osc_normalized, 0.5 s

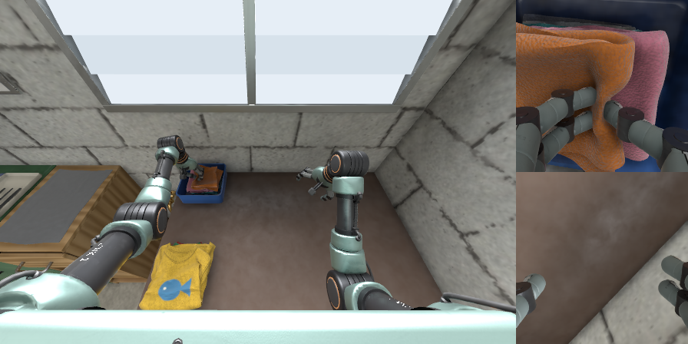R 511 -207 222, 34 10 -94, 65 69 31, 99, tips 0 -58 146, 12 58 146, -12 58 147. L 656 303 100, 12 -13 -99, 0 99 -13, 3, tips 0 9 143, 12 -12 145, -12 -12 146. Base. Head 0 50. Camera 132 1 768, 64 0 -77, 0 -100 0

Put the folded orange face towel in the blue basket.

[0.000, 0.000, 0.000, 0.000, 0.000, 0.000, -0.58, 0.000, 0.000, 0.000, 0.000, 0.000, 0.000, 0.000, 0.000, 0.000, 0.001, -0.061, 0.140, 0.055, -0.011, 0.003, 1.00, 0.000, 0.000, 0.000, 0.000, 0.000, 0.000, 0.000, 0.000, 0.000, 0.000, 0.000, 0.000, 0.000, 0.000]
